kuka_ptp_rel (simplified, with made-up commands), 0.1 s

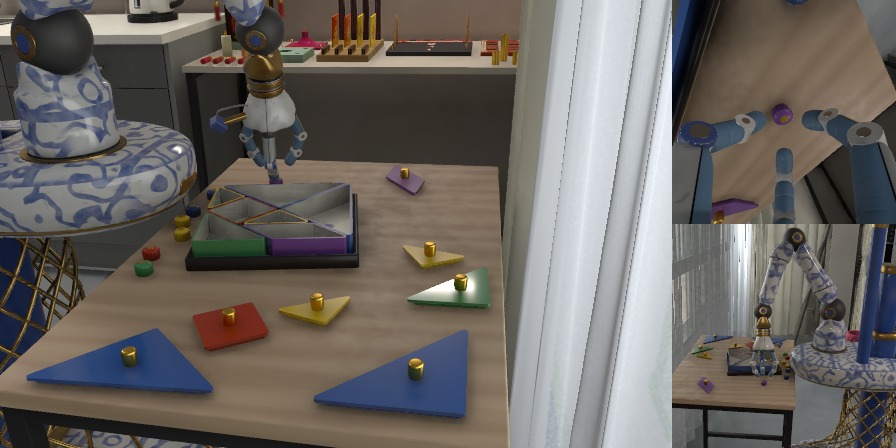R joints 16 28 35 138 10 18 -96, 335 163 47, -7 32 -95, -19 93 32, 40, tips 0 -28 146, 24 14 147, -24 14 146. Torso joints 486. Base. Camera 679 -902 409, -20 90 -40, 98 20 -3

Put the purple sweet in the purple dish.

GRIP(21.9)
SET_thumb({thumb_x 0.0, thumb_y 9.6, thumb_z -8.7})
